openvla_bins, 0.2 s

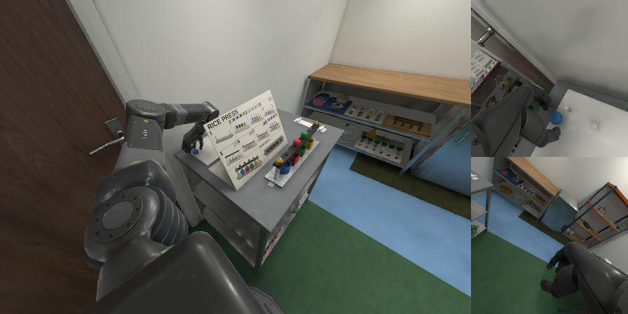R 592 179 62, 5 73 69, 77 -47 44, 12, tips 14 28 125, 15 66 126, 6 43 74, -10 41 66, -22 39 60. L -212 -43 821, 5 73 68, 95 -24 19, 43, tips 15 -18 124, 23 -75 125, 6 -76 125, -10 -40 66, -21 -39 60. Base. Head 50 41. Camera 561, -5 -73 -68

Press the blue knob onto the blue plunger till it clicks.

128 128 128 128 128 128 31 128 128 128 128 128 128 128 128 128 128 128 128 128 128 128 128 134 135 128 128 128 113 128 128 128 128 128 128 128 128 128 128 128 128 128 128 128 128 128 128 128 128
